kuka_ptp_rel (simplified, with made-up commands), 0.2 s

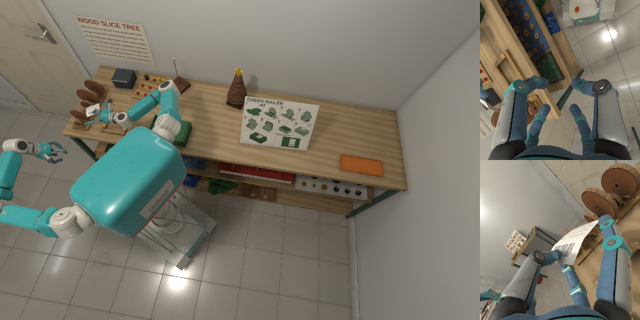R joints 53 57 -72 122 -17 -60 -82, 552 -177 968, 95 24 -20, -20 0 -98, 0, tips 0 -5 122, 76 0 121, 0 4 123, -82 0 119. L joints 74 44 -61 87 98 -76 5, 506 101 956, -4 -42 -91, -65 70 -29, 50, tips 0 32 123, 32 0 123, 0 -31 123, -32 0 123. Torso joints 438. Base. Camera -576 105 2176, 22 -39 -90, -82 -57 5

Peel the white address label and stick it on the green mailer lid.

R: PTP_REL {A1 0.04, A2 -0.09, A3 -0.02, A4 -0.25, A5 0.06, A6 0.15, A7 0.02}
L: PTP_REL {A1 0.00, A2 -0.13, A3 -0.02, A4 -0.35, A5 0.05, A6 -0.04, A7 -0.23}
L: GRIP(50.3)
SET_base({forward -1.8, left 1.9, turn_left -1.97})
